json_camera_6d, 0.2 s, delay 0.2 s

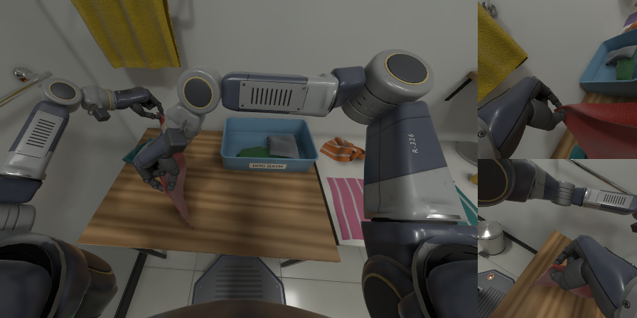R -170 64 369, 1 80 60, -100 4 -4, 0, tips 15 38 123, 16 55 124, 7 45 63, -10 43 56, -22 42 51. L -292 -163 581, 28 33 90, -64 77 -9, 0, tips 18 -39 123, 16 -56 124, 7 -45 63, -11 -43 56, -22 -42 51. Base. Head 0 52. Camera 615, 0 -61 -79
{"right": {"position": [-0.170, 0.064, 0.369], "rotation": [0.051, 0.600, -0.799, -0.999, 0.038, -0.035], "gripper": 0.000, "thumb": [0.015, 0.038, 0.123], "index": [0.016, 0.055, 0.124], "middle": [0.007, 0.045, 0.063], "ring": [-0.010, 0.043, 0.056], "little": [-0.022, 0.042, 0.051]}, "left": {"position": [-0.292, -0.163, 0.581], "rotation": [0.720, 0.549, -0.424, -0.635, 0.767, -0.087], "gripper": 0.000, "thumb": [0.018, -0.039, 0.123], "index": [0.016, -0.056, 0.124], "middle": [0.007, -0.045, 0.063], "ring": [-0.011, -0.043, 0.056], "little": [-0.022, -0.042, 0.051]}, "base": [0.000, 0.000, 0.000], "head": [0.000, 0.908]}

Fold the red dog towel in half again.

{"right": {"position": [-0.144, 0.069, 0.384], "rotation": [0.016, 0.603, -0.797, -0.999, 0.050, 0.018], "gripper": 0.000, "thumb": [0.016, 0.046, 0.120], "index": [0.018, 0.047, 0.121], "middle": [0.007, 0.045, 0.063], "ring": [-0.010, 0.044, 0.056], "little": [-0.022, 0.042, 0.051]}, "left": {"position": [-0.270, -0.165, 0.590], "rotation": [0.704, 0.564, -0.433, -0.656, 0.749, -0.091], "gripper": 0.000, "thumb": [0.016, -0.047, 0.120], "index": [0.017, -0.047, 0.121], "middle": [0.007, -0.044, 0.063], "ring": [-0.011, -0.043, 0.055], "little": [-0.022, -0.041, 0.051]}, "base": [0.000, 0.000, 0.000], "head": [0.001, 0.908]}
